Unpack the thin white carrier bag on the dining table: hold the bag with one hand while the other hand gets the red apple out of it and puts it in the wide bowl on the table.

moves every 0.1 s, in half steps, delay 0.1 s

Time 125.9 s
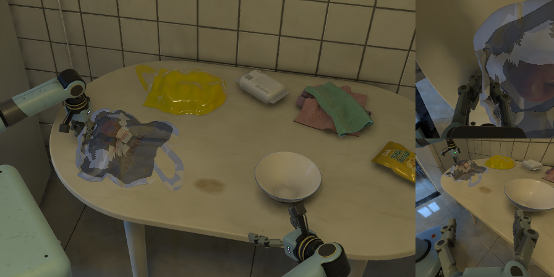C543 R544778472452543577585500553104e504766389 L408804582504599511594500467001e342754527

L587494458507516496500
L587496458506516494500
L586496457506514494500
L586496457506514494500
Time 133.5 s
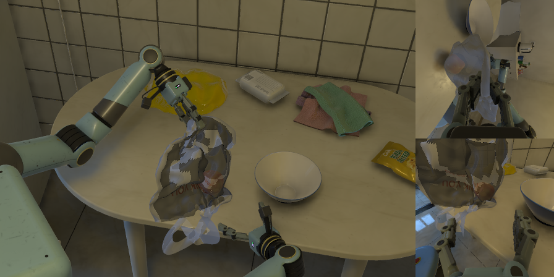C543 R527794492454529584587500548104e489775397 L498751537559556442532418453001e414758521

L519476473496500497500
L519476473495500496500
L519476476495500496500
L519476476495500496500
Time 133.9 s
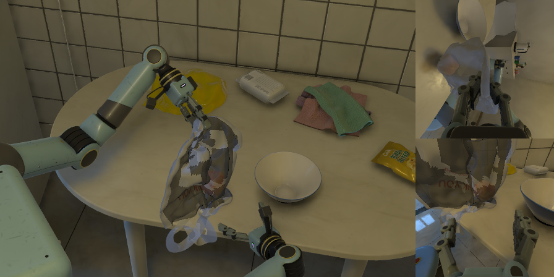C543 R527794492454529584587500548104e489775397 L502747532561553441531416455001e417757519

L517478477496500497500
L510484485
L503492494499500498500
hold
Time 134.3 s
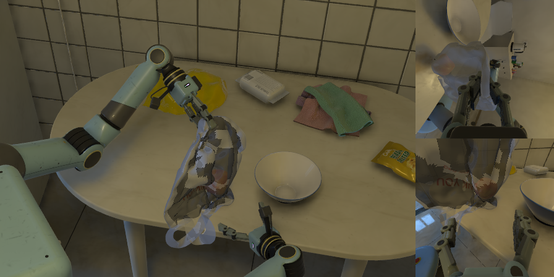C543 R527794492454529584587500548104e489775397 L505743528561551440530415457001e420757517

hold
hold
hold
hold
hold
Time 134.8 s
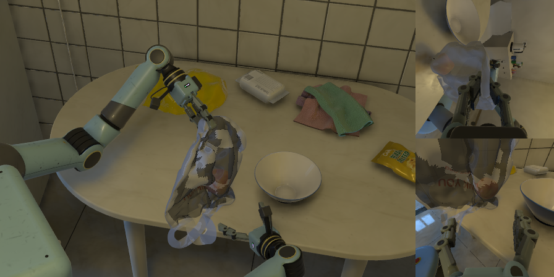C543 R527794492454529584587500548104e489775397 L505743528561551440529414457001e420757517

hold
hold
hold
hold
hold
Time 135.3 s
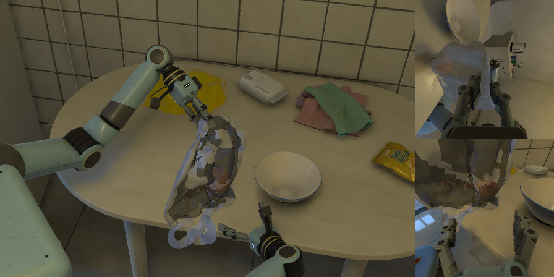C543 R527794492454529584587500548104e489775397 L505743528561551440529414457001e420757517

R497496502501500502497
R481484520504498503500 L499498494
R467472539509498504495 L496498489
R458466551512498505500 L494498485
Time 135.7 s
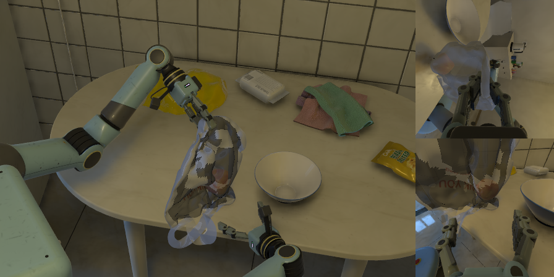C543 R526793493453528584587500549101e489775398 L505743528561551440529415457001e420757517

R458468551511498508500 L494498485
R462470551510498506500 L496498484
R468472550509500504500 L496496484
R471476551506500503500
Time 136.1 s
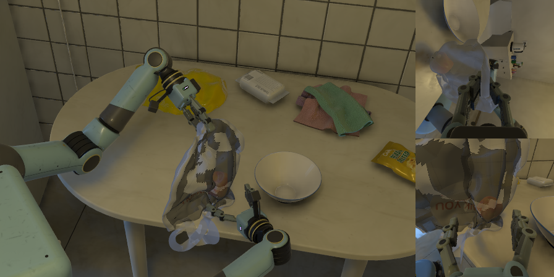C543 R517787504451519585586500550098e485773404 L504744525562551440529415457002e419759516

R475482549505498504497
R477486549504498503500
R479486548504500503500
R481486547503500501500
